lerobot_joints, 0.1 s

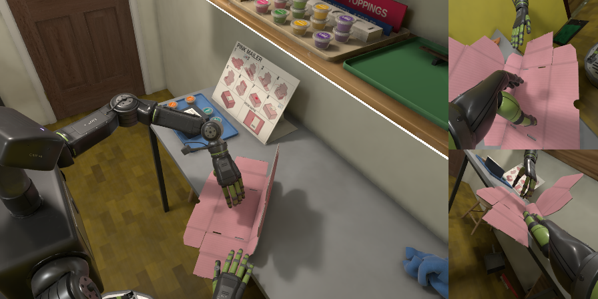R joints 24 81 -57 125 35 -7 29, 401 -223 802, 32 27 -91, 67 61 42, 30, tips 55 104 74, 27 143 97, 4 154 102, -17 145 98, -40 123 85. L joints 91 26 -99 71 125 -58 -66, 544 41 871, 10 -2 -100, 14 99 -1, 89, tips 15 3 124, 21 -101 126, 4 -101 125, -13 -101 122, -28 -101 104. Torso joints 346. Base. Camera 165 -611 1775, 36 64 -68, 87 -50 0
{"right_j1.pos": 24.4, "right_j2.pos": 81.5, "right_j3.pos": -57.4, "right_j4.pos": 124.6, "right_j5.pos": 35.5, "right_j6.pos": -7.4, "right_j7.pos": 28.8, "right_grip.pos": 31, "right_thumb_x.pos": 55.2, "right_thumb_y.pos": 103.6, "right_thumb_z.pos": 74.4, "right_index_x.pos": 26.7, "right_index_y.pos": 143.4, "right_index_z.pos": 97.2, "right_middle_x.pos": 4.3, "right_middle_y.pos": 153.7, "right_middle_z.pos": 101.8, "right_ring_x.pos": -17.4, "right_ring_y.pos": 144.6, "right_ring_z.pos": 97.8, "right_little_x.pos": -39.9, "right_little_y.pos": 123.2, "right_little_z.pos": 85.2, "left_j1.pos": 90.9, "left_j2.pos": 25.6, "left_j3.pos": -98.9, "left_j4.pos": 71.0, "left_j5.pos": 124.6, "left_j6.pos": -58.0, "left_j7.pos": -65.9, "left_grip.pos": 93, "left_thumb_x.pos": 15.2, "left_thumb_y.pos": 3.3, "left_thumb_z.pos": 124.4, "left_index_x.pos": 21.0, "left_index_y.pos": -100.6, "left_index_z.pos": 125.7, "left_middle_x.pos": 4.1, "left_middle_y.pos": -100.9, "left_middle_z.pos": 125.5, "left_ring_x.pos": -12.5, "left_ring_y.pos": -101.5, "left_ring_z.pos": 121.7, "left_little_x.pos": -28.2, "left_little_y.pos": -100.8, "left_little_z.pos": 104.3, "t1.pos": 346.1, "forward.pos": 0.0, "left.pos": 0.0, "turn_left.pos": 0.0}

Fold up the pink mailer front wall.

{"right_j1.pos": 24.1, "right_j2.pos": 81.6, "right_j3.pos": -57.2, "right_j4.pos": 124.7, "right_j5.pos": 35.2, "right_j6.pos": -7.4, "right_j7.pos": 29.0, "right_grip.pos": 31, "right_thumb_x.pos": 55.3, "right_thumb_y.pos": 103.6, "right_thumb_z.pos": 74.5, "right_index_x.pos": 26.8, "right_index_y.pos": 143.4, "right_index_z.pos": 97.2, "right_middle_x.pos": 4.4, "right_middle_y.pos": 153.7, "right_middle_z.pos": 101.9, "right_ring_x.pos": -17.3, "right_ring_y.pos": 144.7, "right_ring_z.pos": 97.8, "right_little_x.pos": -39.9, "right_little_y.pos": 123.3, "right_little_z.pos": 85.3, "left_j1.pos": 86.2, "left_j2.pos": 16.3, "left_j3.pos": -95.5, "left_j4.pos": 53.6, "left_j5.pos": 127.0, "left_j6.pos": -64.8, "left_j7.pos": -76.5, "left_grip.pos": 89, "left_thumb_x.pos": 15.1, "left_thumb_y.pos": 2.0, "left_thumb_z.pos": 124.2, "left_index_x.pos": 21.0, "left_index_y.pos": -98.9, "left_index_z.pos": 125.7, "left_middle_x.pos": 4.0, "left_middle_y.pos": -98.1, "left_middle_z.pos": 125.6, "left_ring_x.pos": -12.5, "left_ring_y.pos": -97.6, "left_ring_z.pos": 121.8, "left_little_x.pos": -27.3, "left_little_y.pos": -97.0, "left_little_z.pos": 106.2, "t1.pos": 346.1, "forward.pos": 0.0, "left.pos": -0.1, "turn_left.pos": 0.0}
